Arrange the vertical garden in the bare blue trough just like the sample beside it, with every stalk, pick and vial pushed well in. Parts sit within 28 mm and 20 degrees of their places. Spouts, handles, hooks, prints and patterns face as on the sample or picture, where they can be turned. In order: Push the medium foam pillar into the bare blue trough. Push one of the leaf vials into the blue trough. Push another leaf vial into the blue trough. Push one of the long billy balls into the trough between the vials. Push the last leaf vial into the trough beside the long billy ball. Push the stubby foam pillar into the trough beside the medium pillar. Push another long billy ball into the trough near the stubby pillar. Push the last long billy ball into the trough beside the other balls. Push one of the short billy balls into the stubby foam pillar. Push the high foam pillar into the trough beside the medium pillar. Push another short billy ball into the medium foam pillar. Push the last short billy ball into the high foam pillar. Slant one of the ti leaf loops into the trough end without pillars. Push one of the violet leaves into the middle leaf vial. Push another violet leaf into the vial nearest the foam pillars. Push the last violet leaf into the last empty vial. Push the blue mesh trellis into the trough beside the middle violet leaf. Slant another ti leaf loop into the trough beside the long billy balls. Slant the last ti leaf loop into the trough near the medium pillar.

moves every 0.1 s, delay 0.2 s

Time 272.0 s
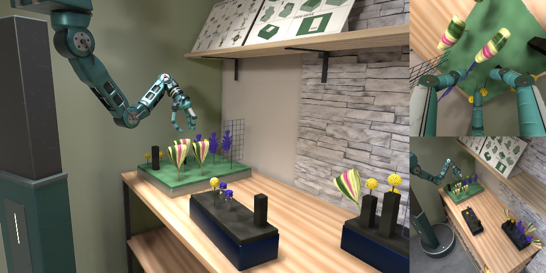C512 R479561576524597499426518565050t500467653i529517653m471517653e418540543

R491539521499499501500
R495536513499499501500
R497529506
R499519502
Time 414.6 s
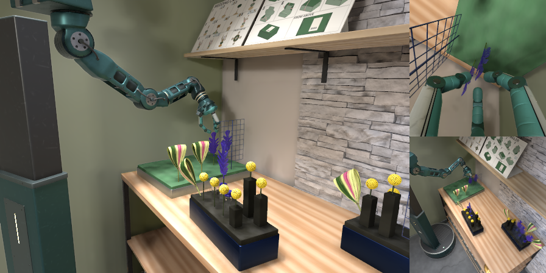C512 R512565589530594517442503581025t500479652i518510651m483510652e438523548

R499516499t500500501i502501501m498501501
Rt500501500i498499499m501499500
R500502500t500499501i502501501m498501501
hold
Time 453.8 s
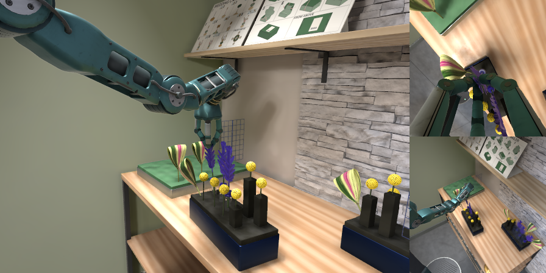C512 R505556486503599514585505448001t500492651i510506653m494504652e477510418

R499495501t500485502i511506500m486508502
R499490502t500488502i511506501m485508502
R498485503t500495501i506504501m492504501
R497478505t500499500i502501500m498501500
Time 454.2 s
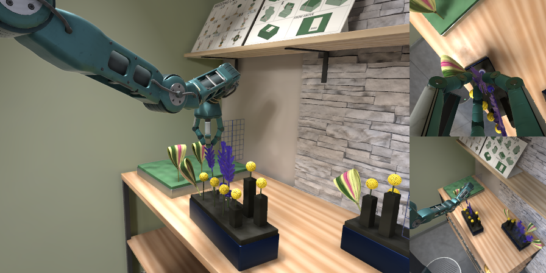C512 R505554486503599514585505448028t500477653i519511652m481511653e477509419

R497474504500501500500
R502474495501502499500
R509477483501503498500
R519484468503506495500
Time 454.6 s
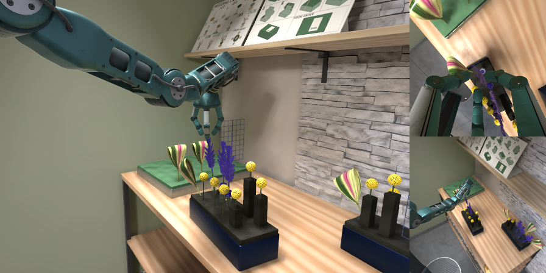C512 R504544487504599514584505447032t500476653i521512653m479512653e478506420

R527488458504509493500
R533490455505512491500
R537490457506513490500
R537490458506513490500
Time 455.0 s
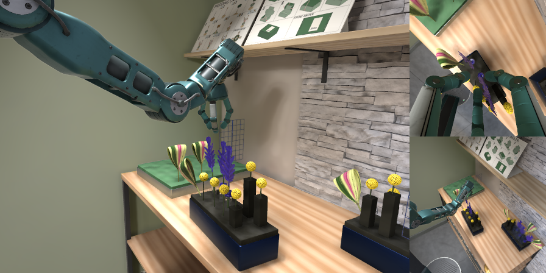C512 R515538472515597519578500437032t500476653i521512653m479512652e480517410

R537490459505513490500
R537489459505513490500
R537488458505513490500
R535487458505513490500
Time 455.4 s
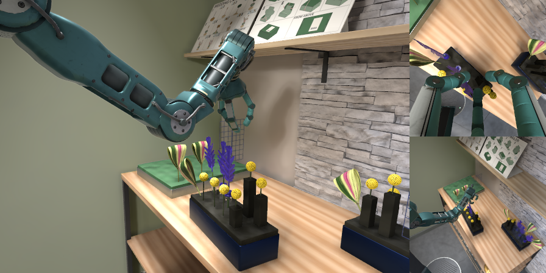C512 R531533454533592523564496423032t500476653i521512653m479512652e484524399

R535485458505513490500
R534485457505512490500
R532485456505511490500
R530485455505511491500
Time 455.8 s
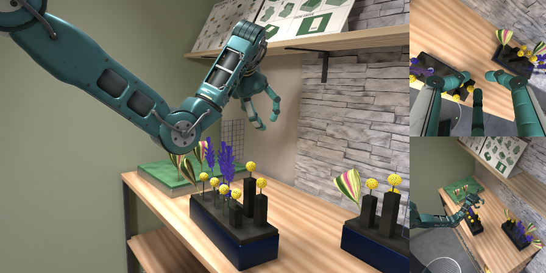C512 R546527436550584522548495412032t500476653i521512653m479512652e487527388

R529485454504510492500
R527486453504509493500
R524488454504509493500
R519493459503507494500
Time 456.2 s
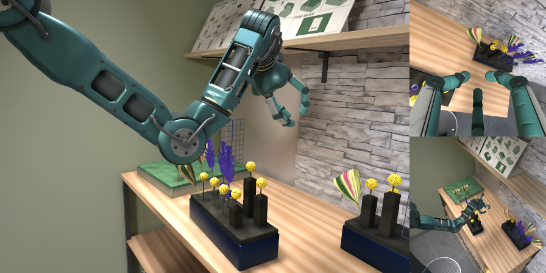C512 R559520417562576519534496406032t500476653i521512653m479512652e490528377

R514496466502505496500
R509500477501503498500
R505503486
R502504494500501499500
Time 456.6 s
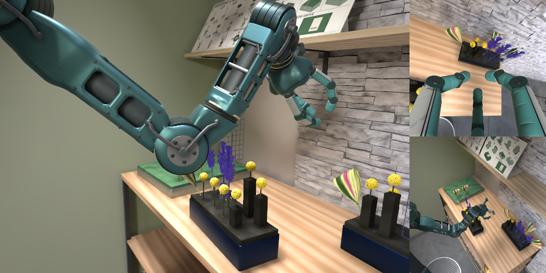C512 R566518402568571517526498404032t500476653i521512653m479512652e491529369

hold
hold
hold
B500500502
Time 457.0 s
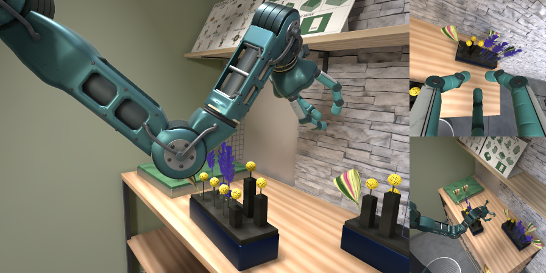C512 R566519400569571516525498403032t500476653i521512653m479512652e491530368

B500500507
B499500516
B499500526
R499499502 B499500535
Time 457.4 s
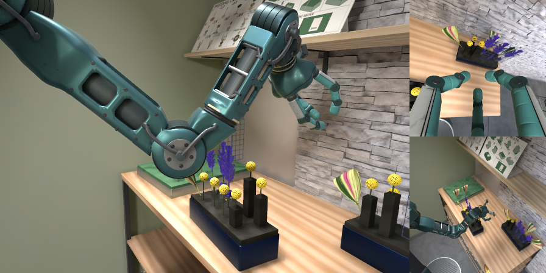C512 R565519403569571518527498404032t500476653i521512653m479512652e490530369

B498500542
B498500549
R499500500 B497500556
R499500500500499500500 B497500563
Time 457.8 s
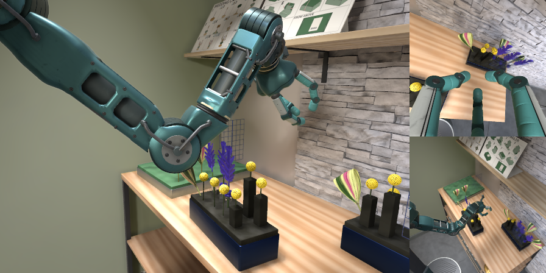C512 R556519419566571526539497408032t500476653i521512653m479512652e486530377

B497500569
R499500500 B497500573
B497500577
B496500581
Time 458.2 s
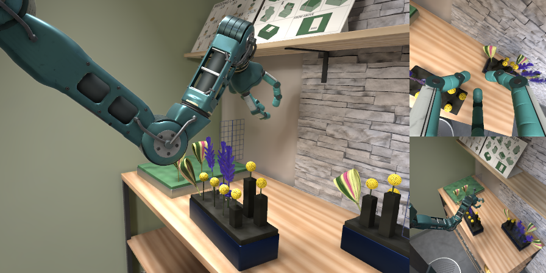C512 R538519443559571539557498418032t500476653i521512653m479512652e477530388

B496500584
B496500586
B497500587
B497500586
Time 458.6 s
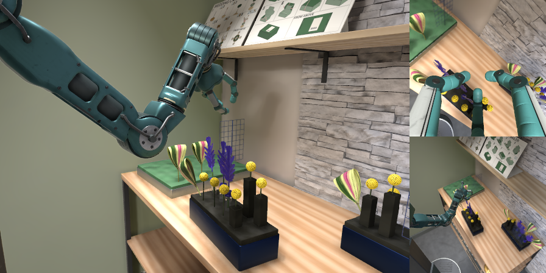C512 R509519468548571552575497433032t500476653i521512653m479512652e464530399

B496500585
B496500583
B496500580
B497500576
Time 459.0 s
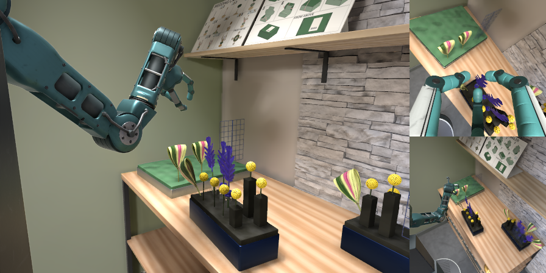C512 R475519485534571562589497454032t500476653i521512653m479512652e448530407

B497500572
B497500567
B497500560
B497500553
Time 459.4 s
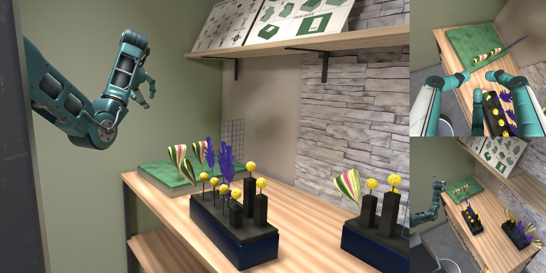C512 R443519492520571568596497474032t500476653i521512653m479512652e433530410

B498500545
B498500538
R501500500 B499500530
B499500521
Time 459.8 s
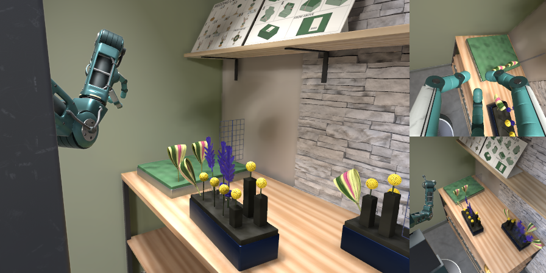C512 R421519493511571570599497487032t500476653i521512653m479512652e422530411

R501500500 B499500512
R502500500500501500500 B500500504
B504500497
B511500490
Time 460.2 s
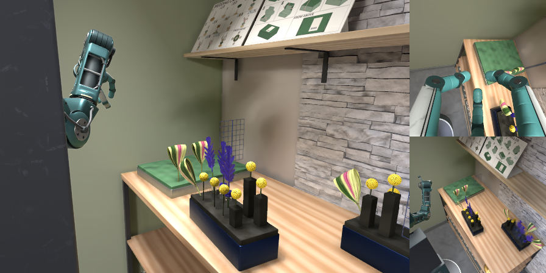C512 R415519493508571570600497491032t500476653i521512653m479512652e419530411

B519500483
B527500477
R498502504 B534499471
B540499465
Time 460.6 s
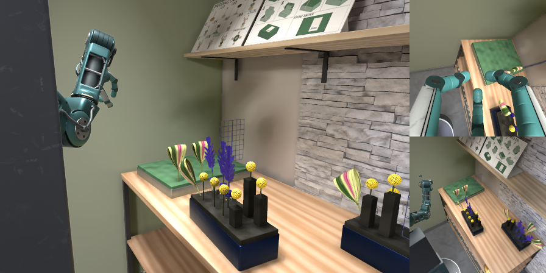C512 R416519497511570570599498487032t500476653i521512653m479512652e418530416

B545498461
B551498457
B557497453
B561497451
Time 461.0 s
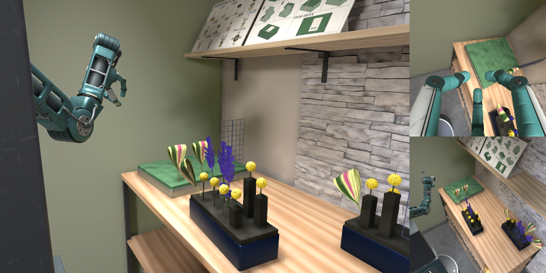C512 R423519512518571568597497476032t500476653i521512653m479512652e415530430

B565497448
B569496446
R501500501 B571496443
B573496442
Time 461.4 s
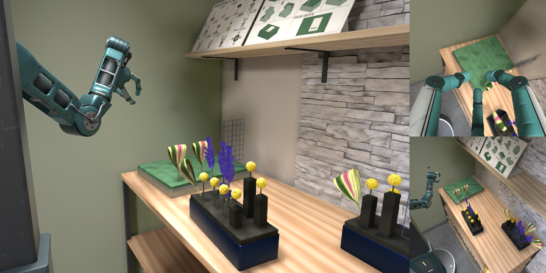C512 R432519531529571565592497462032t500476653i521512653m479512652e413530451

B574495442
B575495440
B575495442
B573496444
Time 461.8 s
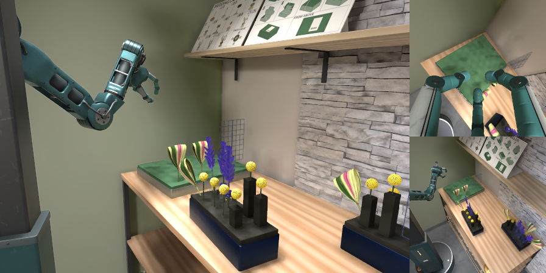C512 R449519550540571559584497446032t500476653i521512653m479512652e415530476

B571496445
B569496446
B566496448
B563496451
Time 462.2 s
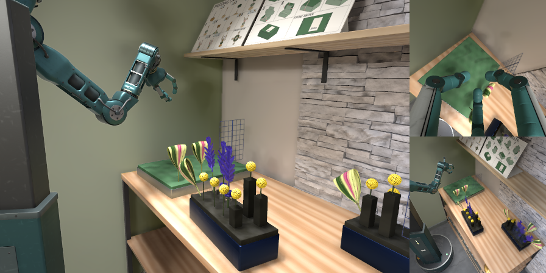C512 R466519567549571551574497433032t500476653i521512653m479512652e421530499

B558497456
B553497461
B547498465
R499499498 B541498468
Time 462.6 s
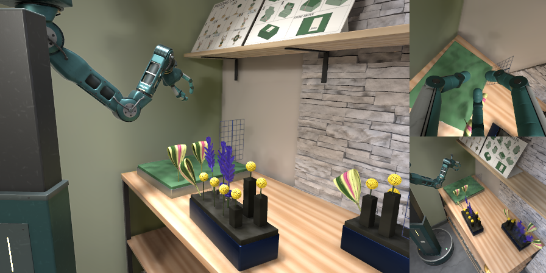C512 R483519579555571544564497423032t500476653i521512653m479512652e428530517

B534498473
B527498479
B521499486
R499499499 B514499493
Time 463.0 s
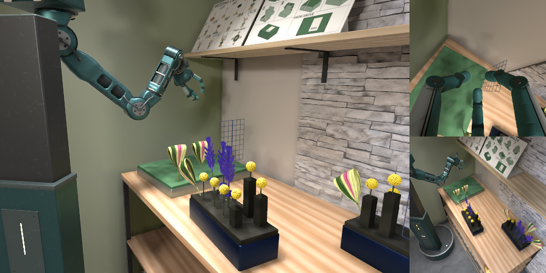C512 R494519584559571539557497418032t500476653i521512653m479512652e434530527

B506499496
B501499494
R499499497 B499499485
B500499472
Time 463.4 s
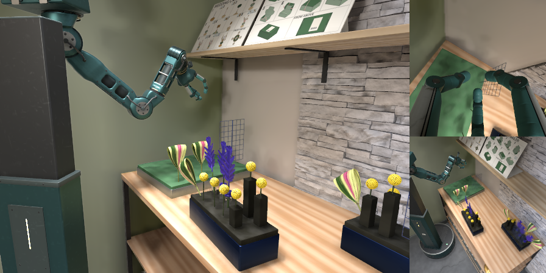C512 R496519586560571538556497417032t500476653i521512653m479512652e435530530

R502500498 B500499461
B500499452
B500499444
B500499436
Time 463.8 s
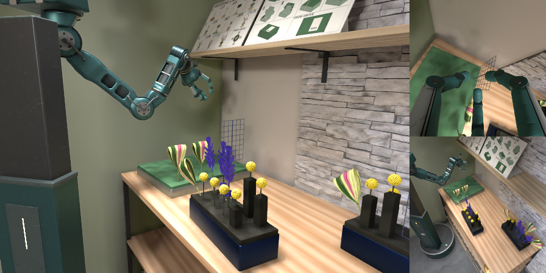C512 R506519573563571532547497412032t500476653i521512653m479512652e440530524

B500499430
R500500498 B499499425
R500500498 B499499421
B499499418
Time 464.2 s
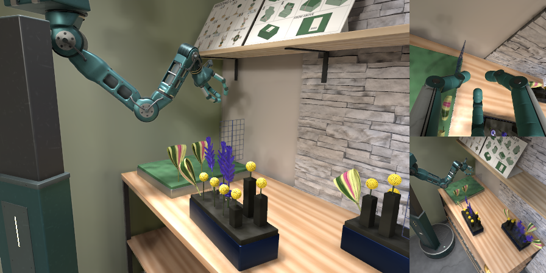C512 R521519545568571519529497404032t500476653i521512653m479512652e447530510

B500499417
B500499419
B499499423
B499499427
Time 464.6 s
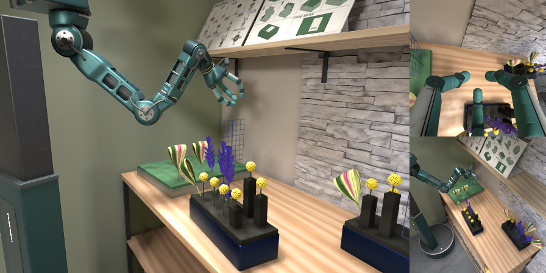C512 R533519509571571502505497400032t500476653i521512653m479512652e452530493

B499499432
B499499439
R500500501 B499499448
R500500502 B499499457
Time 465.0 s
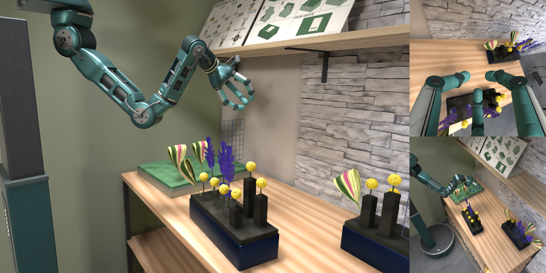C512 R535519477570571488485498401032t500476653i521512653m479512652e453530477

B499499468
B499499479
R500499501
R500499502
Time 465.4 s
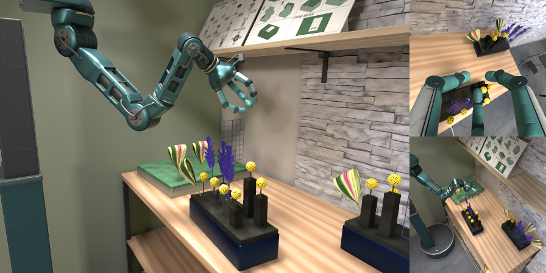C512 R534519461568571481475497403032t500476653i521512653m479512652e452530470

R500500502
hold
hold
hold
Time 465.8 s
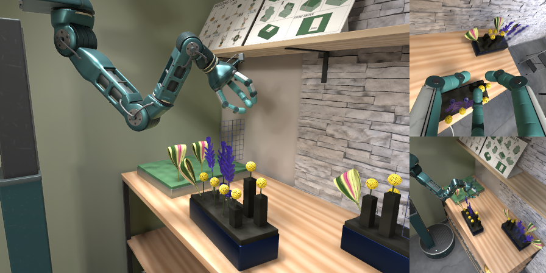C512 R534519461568571481475497403032t500476653i521512653m479512652e452530470

R500497505t500502500i498499500m502499500 B500500500
R499495513t500505500i496497500m504497500
R498496524499501500500t500505500
R498500534498501500500t500505500i495497500m505497500
R498504544497502501500t500502499i497498499m503498499
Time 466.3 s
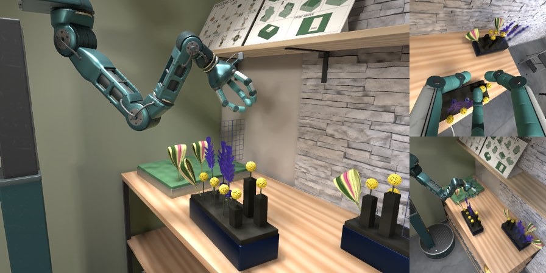C512 R533518465568571480475497403026t500479653i519511653m482511653e453530473

R497506550496502501500t500506498i493496497m507496497
R496509553495503501500t500501499i498499499m502499499
R496510554495503500500t500503499i496498498m504498498
R496510554495503500500t500505498i493496497m507496497
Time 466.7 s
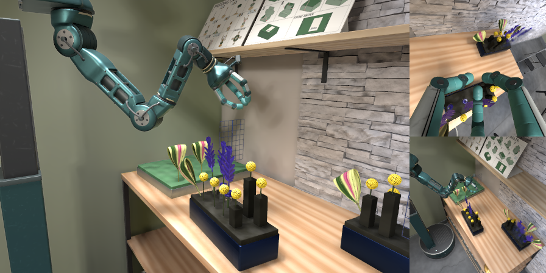C512 R532520483567570475472492404013t500485651i513507651m487507651e453533487

R495511554494503501500t500507497i492495496m508495496
R495511554494504501500t500497502i504502503m496502503
R495511554494504501500m493504504
R495510554493504501500
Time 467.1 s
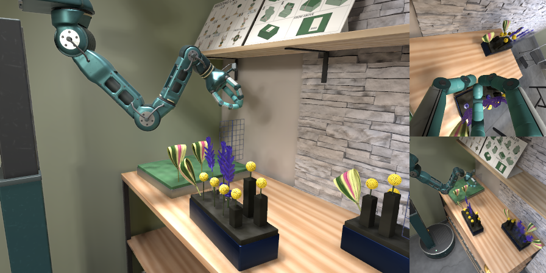C512 R531524506565568466468484407001t500490649i507504649m493504649e449536504

R494510554493504501500
R494510554493504501500
R494509553494504500500
R494508554494503500500
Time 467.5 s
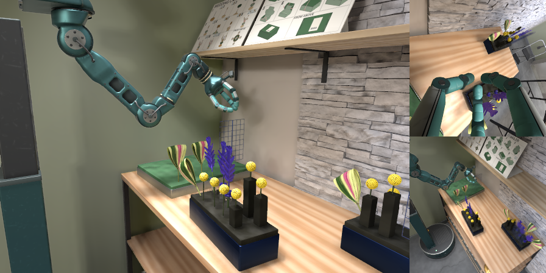C512 R528529528561566455462475411015t500484652i514508653m486508652e445534520

R494508554494503501500
R494508554494503501500
R494508554495503500500
R495508553496502500500
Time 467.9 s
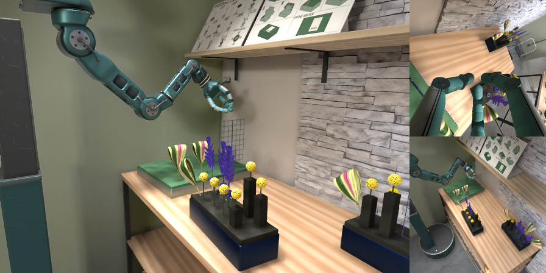C512 R526532551557562446458466416016t500484653i514508653m486508652e443527535

R496508551497502501500
R497509545498501501500
R499509537498501500500
R502509525
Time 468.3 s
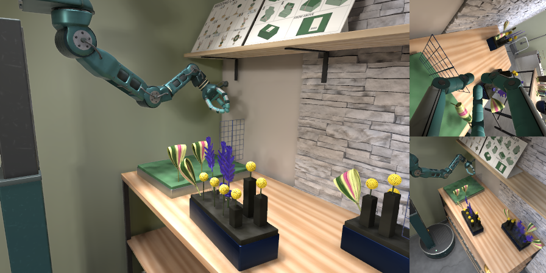C512 R524535573555558440455461420016t500484653i514508653m486508652e442514548

R503508515
R502506506
hold
hold
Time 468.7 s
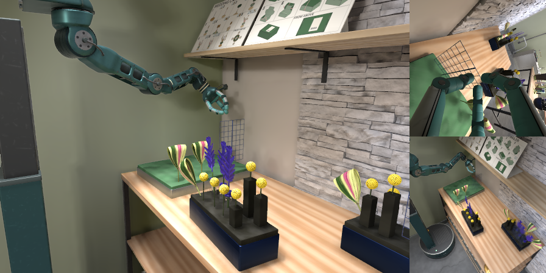C512 R524539582554557438454459421016t500484653i514508653m486508652e443506553

R500500499500500501500
hold
R502502498
R505505495
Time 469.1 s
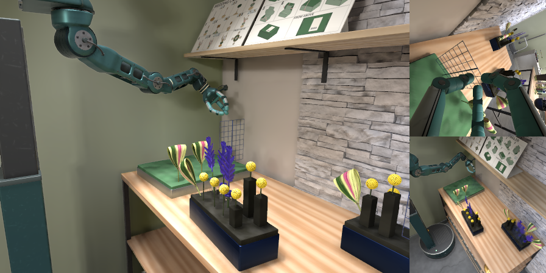C512 R524539582554558439454459421016t500484653i514508653m486508652e443506553

R507508493
R508509492
R508510491
R509510491
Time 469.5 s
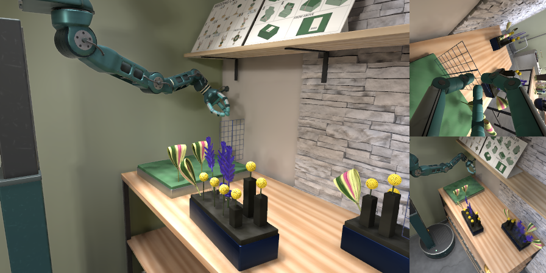C512 R526541580554558439454459421016t500484653i514508653m486508652e445506551

R508510491
R508509491
R508509490
R509508490
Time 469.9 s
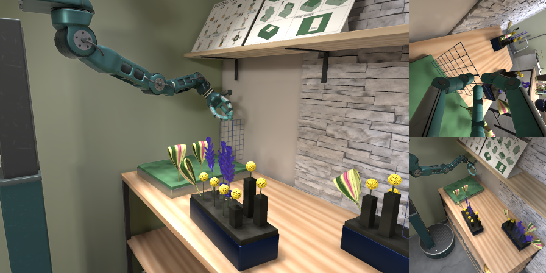C512 R530545576554558439454459421016t500484653i514508653m486508652e446508549

R508509491
R508508492
R506506493
hold
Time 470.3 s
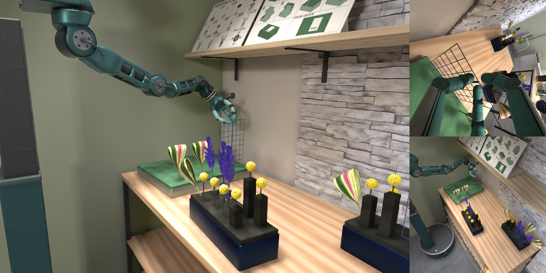C512 R533549573554558439454459421015t500484653i514508653m486508652e448509547

hold
R500502499
Rt500498501
Rt500504501i495497500m504498500
hold
Rt500505500i495497500m504498500
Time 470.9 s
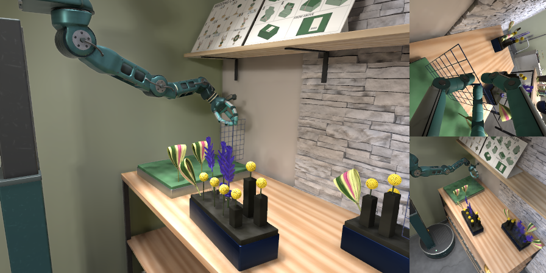C512 R535550571554558439454459421014t500485652i514508653m487508652e448509546

Rt500505500i495497500m504497500
Rt500505500i495497500m501500500
Rt500501499i497498498m502499498
Rt500505496i493496495m508496495
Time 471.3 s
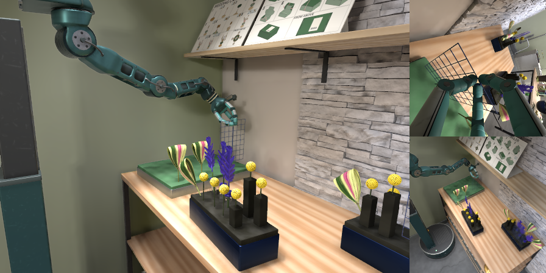C512 R535550571554558439454459421003t500491653i508504653m490506653e448509546

Rt500509494i488493491m512493492
Rt500510494i487493491m513492492
hold
hold
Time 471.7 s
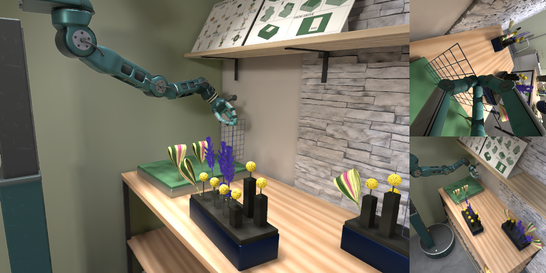C512 R535550571554558439454459421000t500492651i505503651m492505651e448509546

R500498501
R500496501
R499494501
R499492501
R500490501
R500486500
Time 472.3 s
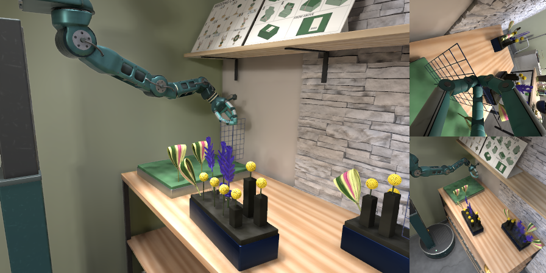C512 R535549571554558439454459421000t500492651i505503651m492504651e448509546

R500482500
R500480499
R500478498
R500477496
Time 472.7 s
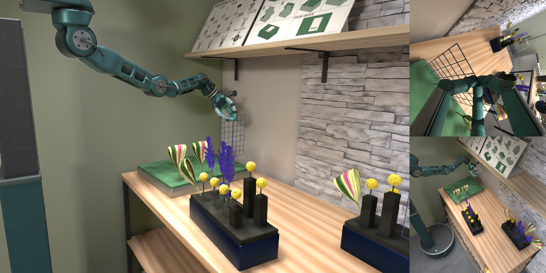C512 R535543571554558439454459421000t500493651i505503651m493504651e449508546

R502477492500499500500
R504479488500498499500
R505479486500495498500t500502502i498499501m501499502
R505479484501491496500
